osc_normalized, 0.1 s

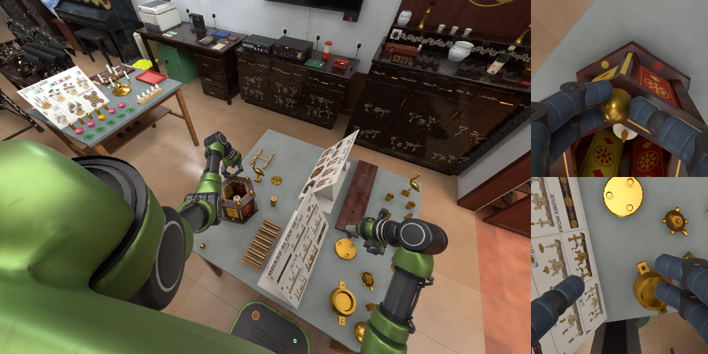R 464 -126 1146, 17 -2 -99, -9 -100 0, 53, tips 0 -36 145, 12 35 146, -12 34 146. L 592 493 984, -9 11 -99, 63 -76 -14, 13, tips 0 15 144, 12 -14 146, -12 -17 147. Base. Head 28 53. Camera 101 37 1820, 53 28 -80, 47 -88 0

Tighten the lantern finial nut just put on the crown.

[0.000, 0.000, 0.000, 0.000, 0.000, 0.000, 0.15, 0.000, 0.000, 0.000, 0.000, 0.000, 0.000, 0.000, 0.000, 0.000, -0.004, -0.003, 0.003, 0.003, 0.000, -0.308, 1.00, 0.000, 0.000, 0.000, 0.000, 0.000, 0.000, 0.000, 0.000, 0.000, 0.000, 0.000, 0.000, 0.000, 0.000]
